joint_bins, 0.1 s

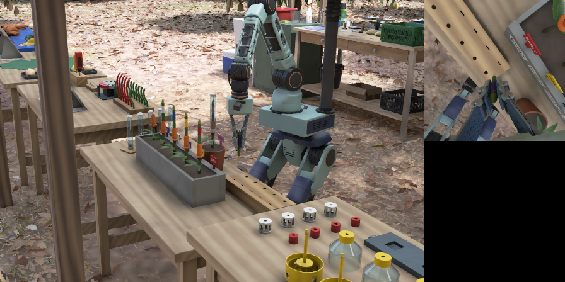R joints 11 23 30 116 -16 44 -26, 439 107 893, 0 1 -100, 81 -59 -1, 11. Torso joints 305. Camera 1863 1502 1550, -64 -70 -31, -74 67 1

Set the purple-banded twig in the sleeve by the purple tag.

137 123 126 127 134 132 123 17 128
